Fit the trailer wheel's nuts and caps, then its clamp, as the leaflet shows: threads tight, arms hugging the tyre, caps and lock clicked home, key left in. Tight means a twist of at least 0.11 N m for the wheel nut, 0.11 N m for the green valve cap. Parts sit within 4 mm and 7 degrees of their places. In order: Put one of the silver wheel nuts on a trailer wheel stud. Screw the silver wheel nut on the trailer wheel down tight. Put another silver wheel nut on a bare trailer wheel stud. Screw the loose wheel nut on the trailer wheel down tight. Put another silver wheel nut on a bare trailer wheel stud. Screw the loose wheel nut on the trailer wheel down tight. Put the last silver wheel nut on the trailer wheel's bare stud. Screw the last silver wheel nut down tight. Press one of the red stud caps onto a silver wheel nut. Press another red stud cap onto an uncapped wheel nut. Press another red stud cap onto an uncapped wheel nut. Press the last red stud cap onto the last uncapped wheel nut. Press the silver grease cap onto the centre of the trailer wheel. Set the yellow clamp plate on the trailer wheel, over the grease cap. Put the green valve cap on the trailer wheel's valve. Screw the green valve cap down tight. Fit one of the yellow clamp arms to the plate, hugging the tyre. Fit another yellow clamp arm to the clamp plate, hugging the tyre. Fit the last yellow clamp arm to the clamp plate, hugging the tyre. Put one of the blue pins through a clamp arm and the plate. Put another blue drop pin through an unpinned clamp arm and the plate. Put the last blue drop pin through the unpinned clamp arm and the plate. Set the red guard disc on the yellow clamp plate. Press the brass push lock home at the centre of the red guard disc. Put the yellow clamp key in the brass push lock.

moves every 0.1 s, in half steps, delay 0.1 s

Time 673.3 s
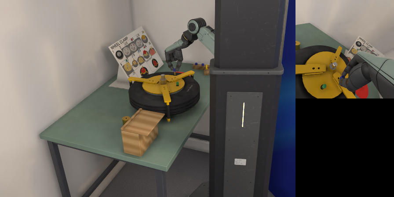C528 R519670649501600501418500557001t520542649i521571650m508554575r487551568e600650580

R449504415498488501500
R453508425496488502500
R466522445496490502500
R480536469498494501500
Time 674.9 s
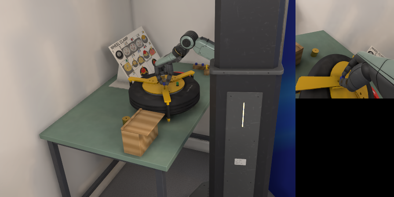C528 R505678629497600505412495547001t520542649i521571650m508554575r487551568e610648581

R500504500
R502504499
R502508499
R500508500
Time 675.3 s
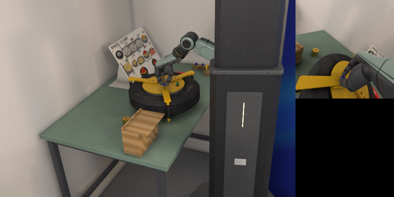C528 R506679628497600505412495547001t520542649i521571650m508554575r487551568e611648581

R500506500
R500508500
R502510499
R500512500
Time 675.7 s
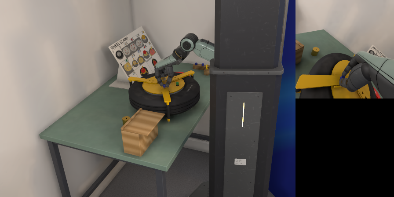C528 R506681628497600505412495547001t520542649i521571650m508554575r487551568e611648580

R500512500
R500508500
hold
hold
